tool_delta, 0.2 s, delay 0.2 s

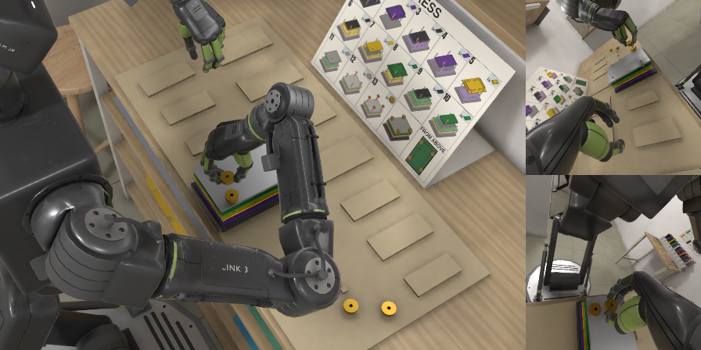R -68 1059 755, -1 100 0, -99 -1 11, 17, tips 15 32 124, 23 65 125, 5 63 125, -10 43 56, -22 42 51. L -135 1063 1061, 0 100 0, -72 0 70, 30, tips 15 -25 125, 24 -69 126, 6 -70 126, -10 -40 66, -21 -39 60. Base. Camera 1191, 0 81 58, 100 0 0

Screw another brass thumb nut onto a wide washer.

R443549508501499475485t502525490i498485495m500488495r500500500l500500500 L500501500500500500499t500499499i500500500m500500500l500500500 B500500500
